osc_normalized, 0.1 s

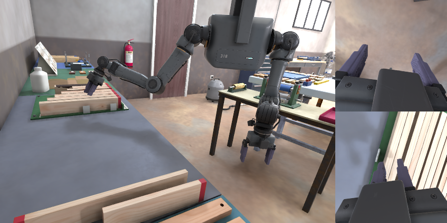R 58 -849 131, 26 -42 -87, -50 -83 26, 26. L 460 53 26, 0 0 -100, 0 -100 0, 94. Base. Camera 1206 -301 489, -93 -4 -35, -7 99 7

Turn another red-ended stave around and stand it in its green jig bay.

[0.087, 0.046, 0.004, -0.028, 0.045, 0.098, 0.44, 0.000, 0.000, 0.000, 0.000, 0.000, 0.000, -1.00, 0.000, 0.000, 0.000]
